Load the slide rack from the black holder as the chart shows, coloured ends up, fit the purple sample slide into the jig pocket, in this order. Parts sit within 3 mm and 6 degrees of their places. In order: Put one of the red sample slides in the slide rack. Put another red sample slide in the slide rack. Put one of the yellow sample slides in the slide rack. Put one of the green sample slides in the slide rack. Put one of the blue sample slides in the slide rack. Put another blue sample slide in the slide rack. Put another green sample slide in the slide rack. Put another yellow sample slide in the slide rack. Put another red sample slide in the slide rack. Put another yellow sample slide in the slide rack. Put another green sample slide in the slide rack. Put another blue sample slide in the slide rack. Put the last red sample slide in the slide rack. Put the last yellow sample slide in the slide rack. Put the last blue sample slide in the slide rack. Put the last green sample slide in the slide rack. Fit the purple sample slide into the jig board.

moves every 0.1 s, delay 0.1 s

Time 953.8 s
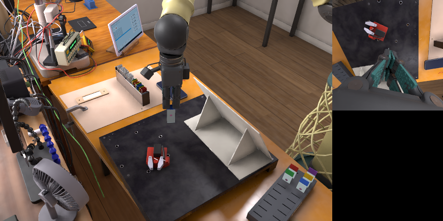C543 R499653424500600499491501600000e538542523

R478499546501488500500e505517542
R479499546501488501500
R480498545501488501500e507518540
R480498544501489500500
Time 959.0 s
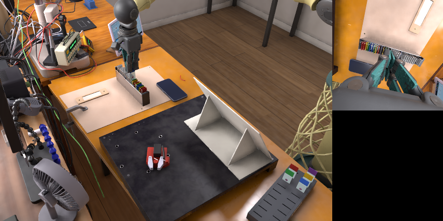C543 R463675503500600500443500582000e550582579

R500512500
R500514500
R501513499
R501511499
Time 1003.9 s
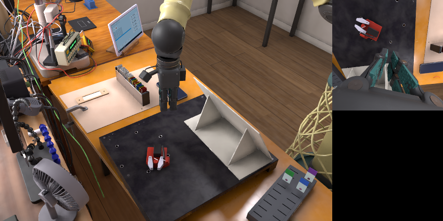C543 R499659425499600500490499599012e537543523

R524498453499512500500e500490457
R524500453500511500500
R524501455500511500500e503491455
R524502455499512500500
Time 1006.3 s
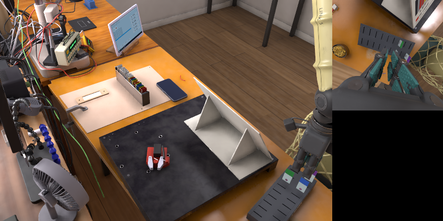C543 R589667372499600499570501572012e579511441

R515526508501501499500e523504471
R507528503
R502525501
R499519500
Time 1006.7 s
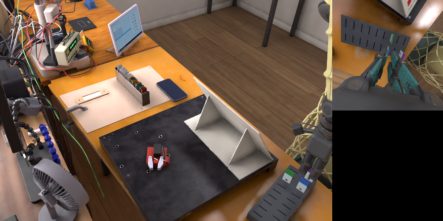C543 R596678376500600500571500570012e588512429

R499515500
R500512500
R500510499
R499508498
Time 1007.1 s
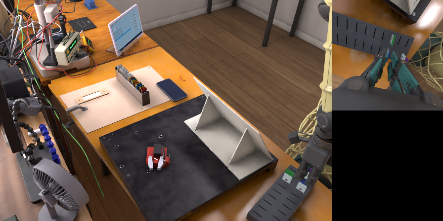C543 R596685376500600500571500570012e589517423

R499504499
hold
R500500500
hold
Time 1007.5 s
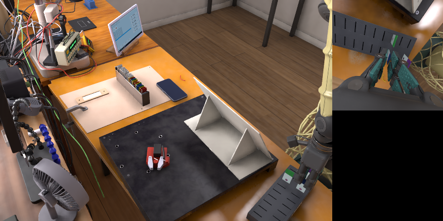C543 R596687376500600500571500570012e590518421

hold
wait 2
R499500501
hold
hold
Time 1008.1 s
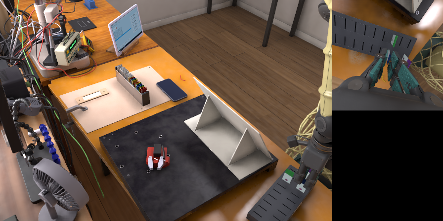C543 R595687376500600500571500570012e590518420

hold
R501500500500500500488
hold
hold
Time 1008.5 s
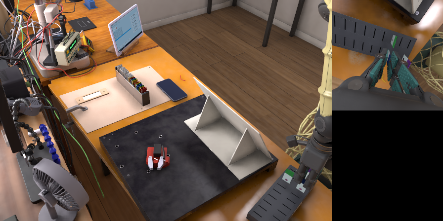C543 R595687376500600500571500570004e589518420

hold
hold
hold
R500496500e497498504
R500492499
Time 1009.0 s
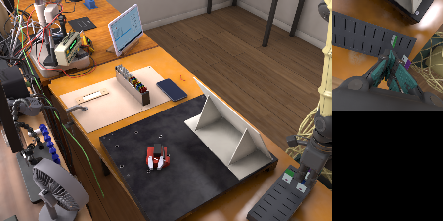C543 R596687376500600500571500570000e590518420

R500488500
R500486500
R501485500
R501483500e497491516
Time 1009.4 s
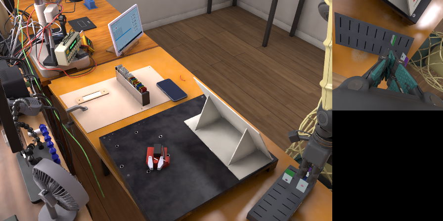C543 R595682376500600500571500570000e589515425

R501477500
R500470501e494485528
R501464500
R500463499e494484533
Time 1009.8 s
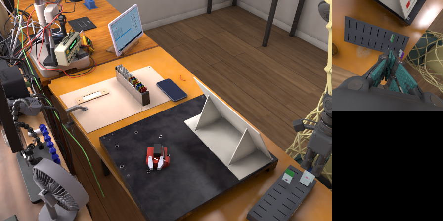C543 R596671376500600500571500570000e588510434

R494467496500499500500
R486473493500498500500
R477481487500497500500e480504518
R469487482500496500500
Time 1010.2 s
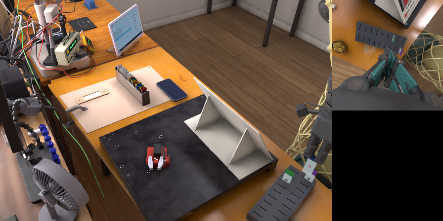C543 R592657374499600500570501572000e585504446

R462494479501496500500
R458498476500495500500e473519500
R457500475500494500500
R455500476500493501500e473522498
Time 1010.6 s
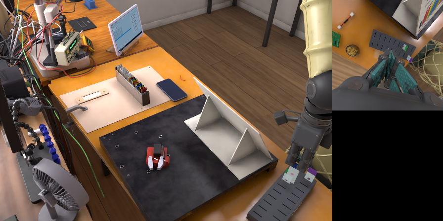C543 R575655365500600500564499576000e573511450

R454500478500493501500
R454500481499493501500e476522501
R453500489499492501500
R453500500500492501500
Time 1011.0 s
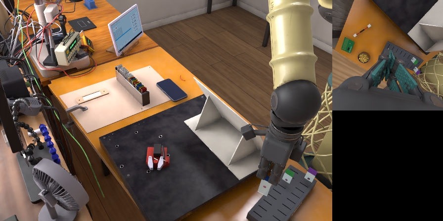C543 R555655356500600500556500583000e561521450

R454498512500492500500e476514522
R457496521499491500500
R462497530499490501500e481507535
R468498537500490501500
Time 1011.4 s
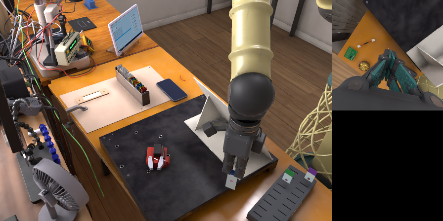C543 R535654362500600500544500590000e551528459

R472499542501491500500e485504541
R473500544501491500500
R474500545500490500500e488505544
R475500545500489500500e489507546
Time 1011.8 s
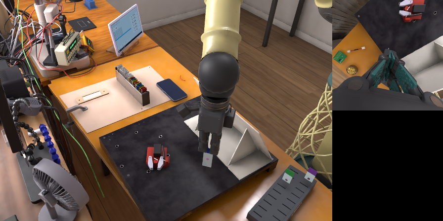C543 R522654381500600500531500595000e544529476

R475498545501489500500e491508545
R475498545501490501500
R474498545501490501500e495508545
R475497545501489500500
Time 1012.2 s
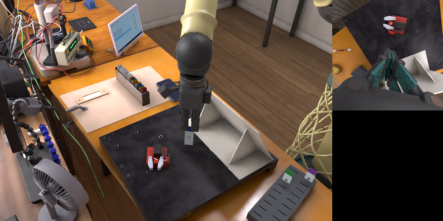C543 R511653400500600499515501599000e541532497

R476498546501489500500e497512546
R477498546500490500500
R477499545500490500500
R476499543501489500500e501514539
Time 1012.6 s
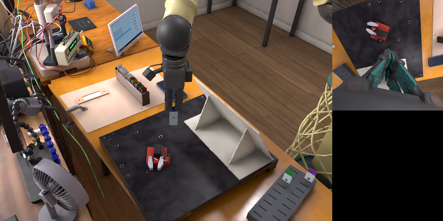C543 R501652421500600499499501600000e539538518

R475501543501489500500
R474500545501490501500e503517539
R476499546501491501500
R478499545501490500500e505517537
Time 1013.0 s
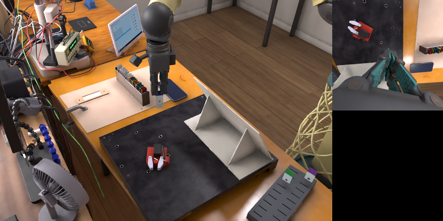C543 R490653441500600499483501598000e540545536

R477499545501490500500
R476500545501491501500e507519535
R477501546501491500500
R478501546501491500500
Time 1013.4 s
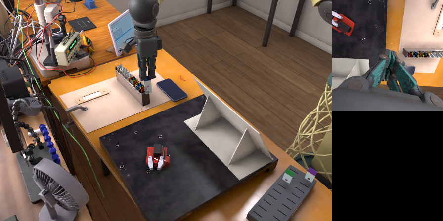C543 R480653461500600499468500595000e543553552

R478501545501492501500e509520530
R478500545501493501500
R477500544500493500500
R476500543501493500500e507519521
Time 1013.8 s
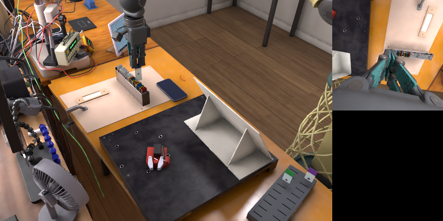C543 R470653481500600499457501590000e547562566

R476500544501493500500
R477499545501494501500
R477498546501495501500e507517517
R477500546501495501500
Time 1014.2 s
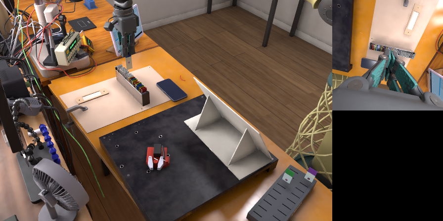C543 R460654500500600499448501585000e550570575

R477503543501496500500
R479506538501497500500e501512505
R484511529501498501500
R489515520
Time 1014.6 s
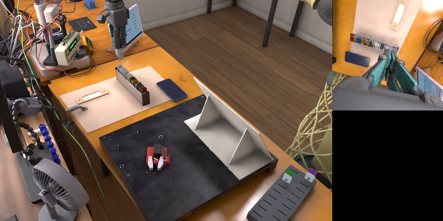C543 R450657519501600499443501582000e552577580

R495516510
R500515503
R503511498
R504506496
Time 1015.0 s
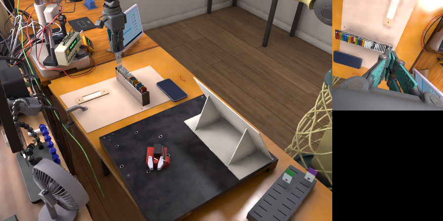C543 R447665525500600499443501582000e552580580

R504504495
R504504495
R504502496e496511499
hold
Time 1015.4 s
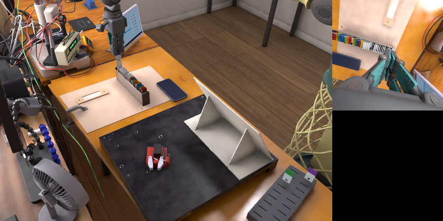C543 R447668524500600500443500582000e552579580

hold
hold
R502500499
hold
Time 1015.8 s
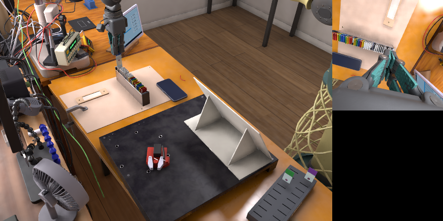C543 R447667524499600500443500582000e552581580

R503501500
R503502499
hold
R501501500
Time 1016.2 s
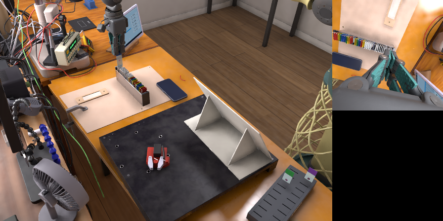C543 R448668523499600500443500582000e552581581

hold
hold
R502502500
R503502500
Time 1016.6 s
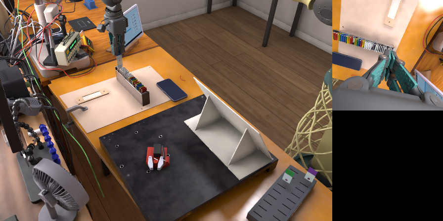C543 R448668523499600500443500582000e552581581

R503502500
R502503500
R502504500
R501504499
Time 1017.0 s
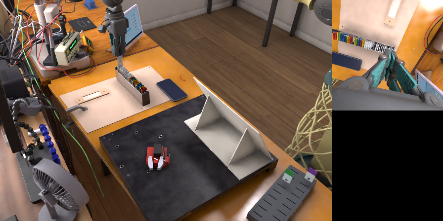C543 R449669523500600500443500582000e552582581

hold
hold
hold
R502501500
R502503499
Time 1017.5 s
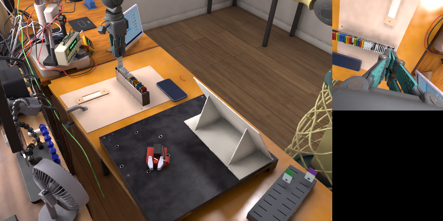C543 R448669523500600500443500582000e552582581

R502505499
R502506500
R503506500
R503505500
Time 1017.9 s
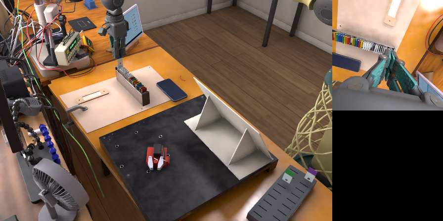C543 R448672524500600500443500582000e552582581

R503505499
R502505499
hold
hold
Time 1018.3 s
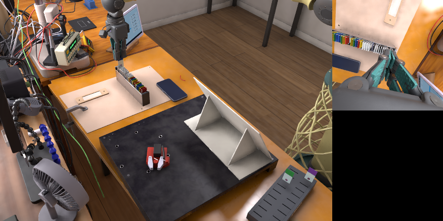C543 R449674524500600500443500582000e551583581

hold
hold
R502504499
R502507499
R502510499
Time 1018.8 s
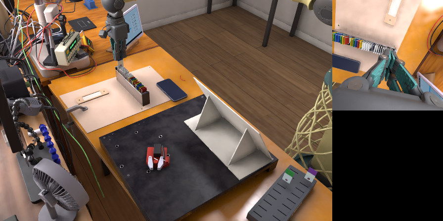C543 R449674524500600500443500582000e551583580

R502511500
R502513500
R501514500
R501513499
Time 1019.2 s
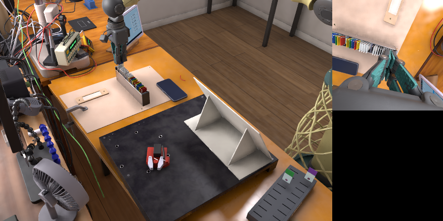C543 R449679524500600500443500582000e550583580

R501511499e495509496
R502507499
R502505499
hold
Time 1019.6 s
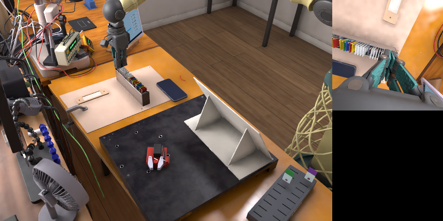C543 R449684524500600500443500582000e549584579

R502501499
hold
hold
hold
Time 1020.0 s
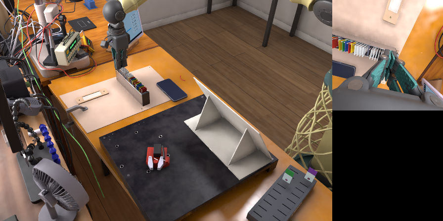C543 R449685524500600500443500582000e549584578

hold
R502499499500500500514
R502499499500500500506
hold
hold
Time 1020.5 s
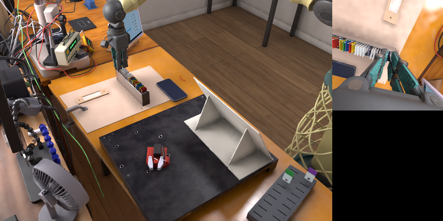C543 R449685523500600500443500582012e549584578

hold
hold
hold
R501496500
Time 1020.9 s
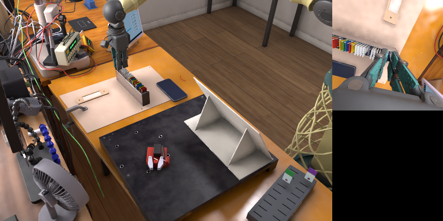C543 R449685523500600500443500582012e549584578

R501490499
R502483499
R504478499
R505474495e501502503
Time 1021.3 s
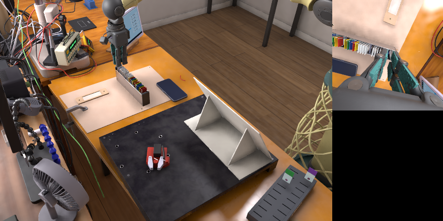C543 R449679523499600500443500582012e550583579

R507474489500501500500
R512477478500503500500
R517481467501503499500
R521483460501504499500e494489489
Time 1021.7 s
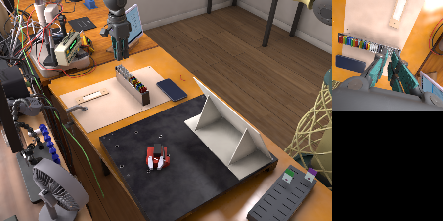C543 R452669517499600499445500584012e552581580

R524488456500505500500
R525492454499506500500
R524494453500506500500e491489484
R523497454500507499500
